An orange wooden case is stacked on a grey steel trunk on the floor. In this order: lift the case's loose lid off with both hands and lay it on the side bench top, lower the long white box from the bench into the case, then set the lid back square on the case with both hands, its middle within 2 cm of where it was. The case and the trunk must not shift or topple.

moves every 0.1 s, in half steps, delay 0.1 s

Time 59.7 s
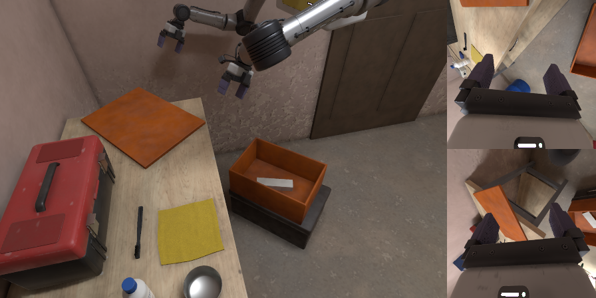C545 R419652582454582467565557550094e516638616 L495652475455582464565557550092e521578419

hold
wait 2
B501500501
B508498505
B520494514
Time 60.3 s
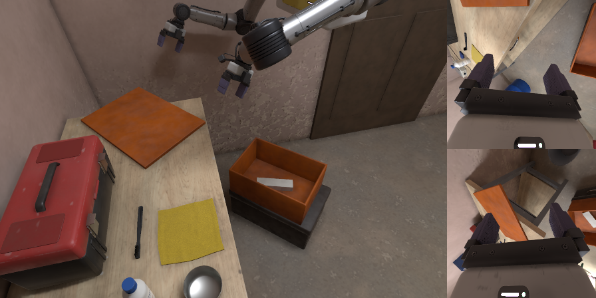C545 R419651582454582467565557550094e516637616 L495652475456582464565557550092e521578419

L495498498 B533489523
B544485531
B552482536
B555480538
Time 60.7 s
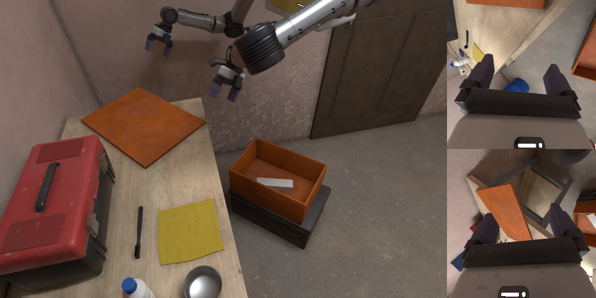C545 R402651569456582464562557554094e497637609 L485652468458582461562557554092e515578413

B553479538
B546479534
B536482527
B525487519
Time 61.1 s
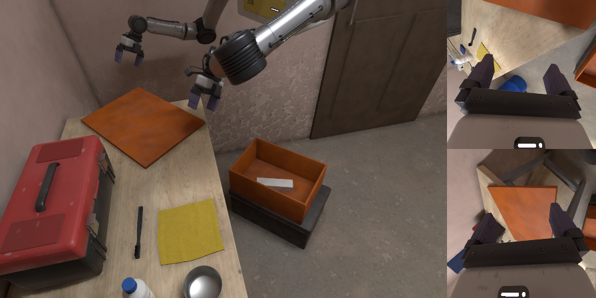C545 R373651545460582459555557561094e463637596 L467651453462582456555558561092e503578403

B512494509
hold
hold
hold
